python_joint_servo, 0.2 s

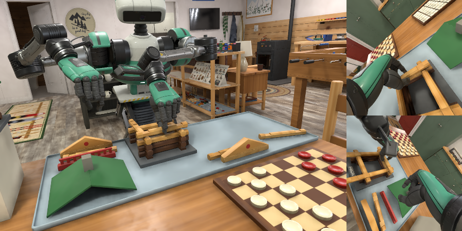R joints 91 70 -62 99 93 -69 -7, 574 -295 180, 0 0 -100, 82 57 0, 12, tips 15 28 125, 15 66 126, 6 43 74, -10 40 66, -22 39 59. L joints 104 0 -91 69 53 -77 76, 627 -117 95, 3 0 -100, -100 -3 -3, 6, tips 16 -32 125, 16 -61 126, 6 -45 62, -10 -43 56, -22 -42 51. Torso joints 153. Base. Camera 1216 -326 340, -88 36 -32, 40 91 -6
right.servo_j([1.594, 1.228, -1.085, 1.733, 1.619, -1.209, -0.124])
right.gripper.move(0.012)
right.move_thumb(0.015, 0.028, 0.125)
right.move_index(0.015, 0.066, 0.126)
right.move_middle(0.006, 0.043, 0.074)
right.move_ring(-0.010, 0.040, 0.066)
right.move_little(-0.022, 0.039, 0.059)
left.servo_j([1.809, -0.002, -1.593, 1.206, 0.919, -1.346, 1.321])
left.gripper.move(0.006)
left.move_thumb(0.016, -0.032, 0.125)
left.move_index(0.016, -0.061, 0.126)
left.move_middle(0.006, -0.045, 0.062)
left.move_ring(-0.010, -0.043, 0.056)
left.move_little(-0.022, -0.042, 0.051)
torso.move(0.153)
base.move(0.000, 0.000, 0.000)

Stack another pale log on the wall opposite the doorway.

right.move_thumb(0.015, 0.027, 0.125)
right.move_middle(0.006, 0.044, 0.074)
right.move_little(-0.021, 0.040, 0.059)
left.servo_j([1.804, 0.005, -1.585, 1.202, 0.931, -1.326, 1.287])
left.gripper.move(0.000)
left.move_thumb(0.017, -0.042, 0.122)
left.move_index(0.017, -0.052, 0.123)
left.move_middle(0.006, -0.046, 0.062)
left.move_ring(-0.011, -0.043, 0.056)
